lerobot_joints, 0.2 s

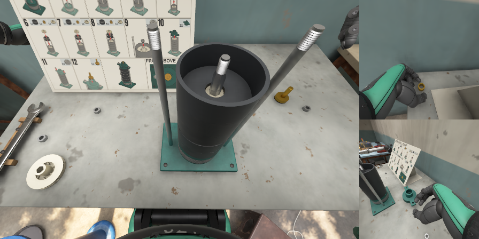R joints 37 67 18 111 117 -98 12, 403 -292 196, -30 45 -84, 82 57 0, 16, tips 16 31 124, 24 62 126, 6 63 125, -10 40 66, -21 39 60. L joints 73 64 -51 63 109 -53 6, 668 418 16, 10 -63 -77, -99 -17 1, 20, tips 15 -23 124, 15 -71 126, 7 -43 74, -10 -40 66, -21 -39 60. Torso joints 147. Base. Head 0 45. Camera 187 0 326, 50 0 -86, 0 -100 0
{"right_j1.pos": 36.5, "right_j2.pos": 67.2, "right_j3.pos": 17.7, "right_j4.pos": 111.0, "right_j5.pos": 116.8, "right_j6.pos": -98.3, "right_j7.pos": 11.9, "right_grip.pos": 17, "right_thumb_x.pos": 15.5, "right_thumb_y.pos": 31.5, "right_thumb_z.pos": 124.1, "right_index_x.pos": 24.2, "right_index_y.pos": 62.4, "right_index_z.pos": 125.5, "right_middle_x.pos": 6.1, "right_middle_y.pos": 62.7, "right_middle_z.pos": 125.4, "right_ring_x.pos": -9.8, "right_ring_y.pos": 40.1, "right_ring_z.pos": 66.2, "right_little_x.pos": -21.5, "right_little_y.pos": 38.6, "right_little_z.pos": 59.7, "left_j1.pos": 73.4, "left_j2.pos": 63.9, "left_j3.pos": -51.1, "left_j4.pos": 63.0, "left_j5.pos": 109.5, "left_j6.pos": -53.2, "left_j7.pos": 6.4, "left_grip.pos": 20, "left_thumb_x.pos": 14.9, "left_thumb_y.pos": -22.7, "left_thumb_z.pos": 124.1, "left_index_x.pos": 15.1, "left_index_y.pos": -71.2, "left_index_z.pos": 125.7, "left_middle_x.pos": 6.7, "left_middle_y.pos": -43.2, "left_middle_z.pos": 73.7, "left_ring_x.pos": -10.2, "left_ring_y.pos": -40.4, "left_ring_z.pos": 65.9, "left_little_x.pos": -21.3, "left_little_y.pos": -39.3, "left_little_z.pos": 59.5, "t1.pos": 146.7, "forward.pos": 0.0, "left.pos": 0.0, "turn_left.pos": 0.0, "pan.pos": 0.1, "tilt.pos": 45.0}

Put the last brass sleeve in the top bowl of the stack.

{"right_j1.pos": 36.6, "right_j2.pos": 67.2, "right_j3.pos": 17.6, "right_j4.pos": 111.0, "right_j5.pos": 116.8, "right_j6.pos": -98.3, "right_j7.pos": 11.9, "right_grip.pos": 17, "right_thumb_x.pos": 15.4, "right_thumb_y.pos": 31.6, "right_thumb_z.pos": 124.1, "right_index_x.pos": 24.2, "right_index_y.pos": 62.7, "right_index_z.pos": 125.4, "right_middle_x.pos": 6.1, "right_middle_y.pos": 63.5, "right_middle_z.pos": 125.4, "right_ring_x.pos": -9.8, "right_ring_y.pos": 40.2, "right_ring_z.pos": 65.9, "right_little_x.pos": -21.3, "right_little_y.pos": 38.6, "right_little_z.pos": 59.8, "left_j1.pos": 73.2, "left_j2.pos": 63.2, "left_j3.pos": -51.1, "left_j4.pos": 62.3, "left_j5.pos": 109.3, "left_j6.pos": -52.9, "left_j7.pos": 6.0, "left_grip.pos": 20, "left_thumb_x.pos": 14.7, "left_thumb_y.pos": -22.4, "left_thumb_z.pos": 124.8, "left_index_x.pos": 14.3, "left_index_y.pos": -71.0, "left_index_z.pos": 125.6, "left_middle_x.pos": 6.6, "left_middle_y.pos": -43.9, "left_middle_z.pos": 73.5, "left_ring_x.pos": -10.3, "left_ring_y.pos": -40.6, "left_ring_z.pos": 65.9, "left_little_x.pos": -21.1, "left_little_y.pos": -39.2, "left_little_z.pos": 59.5, "t1.pos": 146.7, "forward.pos": 0.0, "left.pos": 0.0, "turn_left.pos": 0.0, "pan.pos": 0.0, "tilt.pos": 44.9}
